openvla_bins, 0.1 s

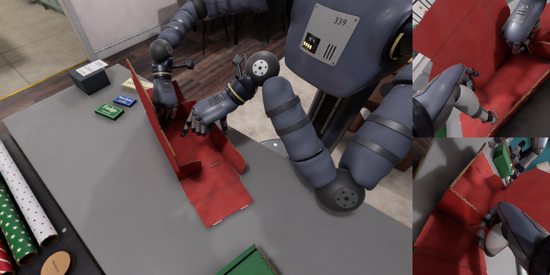R -138 -60 715, -26 75 60, 41 65 -64, 0, tips 17 36 106, 19 50 107, 7 46 61, -10 43 56, -22 42 51. L -6 -13 570, -11 72 69, 98 -5 21, 72, tips 15 12 123, 16 -105 124, 6 -44 74, -10 -40 66, -21 -39 59. Base. Camera 526, -5 -66 -75

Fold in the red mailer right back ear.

128 128 128 128 128 128 0 128 128 128 128 128 128 128 128 128 128 128 128 128 128 128 131 128 128 131 117 117 191 128 128 128 128 128 128 128 128 128 128 128 128 128 128 128 128 128 128
